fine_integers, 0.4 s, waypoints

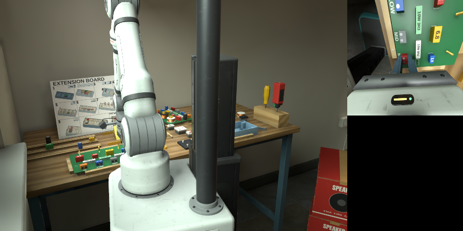R 94 -317 29, 0 0 -100, 22 -98 0, 14. Base. Camera 142 766 544, -21 -93 -31, -97 23 -2
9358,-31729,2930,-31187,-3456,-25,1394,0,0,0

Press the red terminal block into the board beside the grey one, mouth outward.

9357,-31732,3014,-31145,-3454,-15,0,5,-2,1
